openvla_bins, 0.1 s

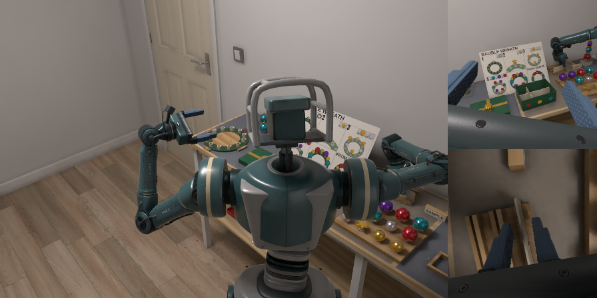R 730 163 1615, 36 90 25, -65 44 -62, 26. L -61 -90 1405, 91 -21 37, 40 71 -58, 110. Base. Camera 1915, -6 -85 -53

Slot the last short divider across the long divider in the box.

128 128 128 128 128 128 60 128 128 128 128 128 128 255 128 128 128
